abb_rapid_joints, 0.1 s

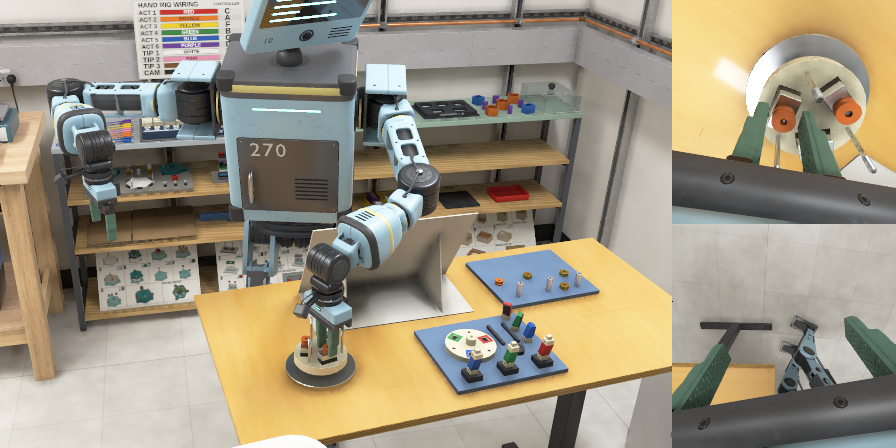R joints 99 93 -90 129 -93 87 91, 304 -431 225, 0 -1 -100, -81 -58 1, 110. L joints 88 17 -92 62 -100 78 -5, 568 131 88, 0 0 -100, -77 -63 0, 30. Torso joints 494. Base. Camera 1931 187 1074, -89 -3 -45, -4 100 2
T_ROB_R: MoveAbsJ [99.0,92.5,-90.5,128.8,-93.5,86.6,90.7], vmax, fine, tool0;
T_ROB_R: g_MoveTo 110.0;
T_ROB_L: MoveAbsJ [87.8,17.4,-91.9,61.6,-100.2,77.7,-5.2], vmax, fine, tool0;
T_ROB_L: g_MoveTo 29.7;
Set_torso [494.0];
Set_base [0.0,0.0,0.0];

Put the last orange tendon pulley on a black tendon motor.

T_ROB_L: MoveAbsJ [88.6,18.1,-91.6,63.1,-99.8,78.6,-4.5], vmax, fine, tool0;
T_ROB_L: g_MoveTo 35.7;
